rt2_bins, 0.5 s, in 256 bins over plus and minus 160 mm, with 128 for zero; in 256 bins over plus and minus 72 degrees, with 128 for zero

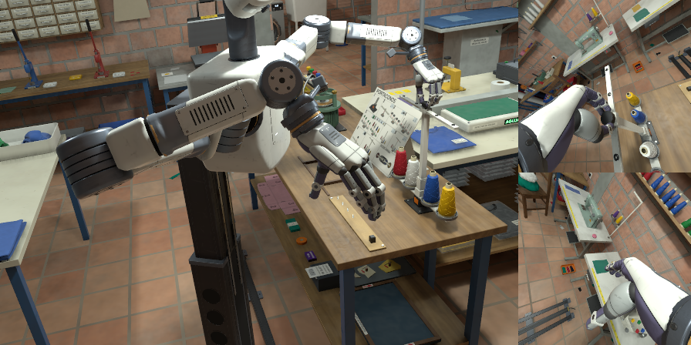R 358 -419 561, 0 -1 -100, 96 -29 0, 96, tips 15 -12 123, 21 106 124, 4 106 125, -13 107 122, -28 104 102. L 491 538 411, 0 0 -100, -72 70 0, 21, tips 15 -29 124, 24 -64 125, 6 -65 125, -10 -43 56, -22 -42 51. Base. Camera 471 -1135 976, -31 84 -44, 95 30 -10

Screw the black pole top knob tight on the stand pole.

0 128 128 128 128 128 128 0 128 128 128 128 128 128 128 128 128 128 128 128 128 128 128 128 128 128 128 128 146 173 128 140 130 129 119 129 128 120 130 128 128 128 128 128 128 128 128 128
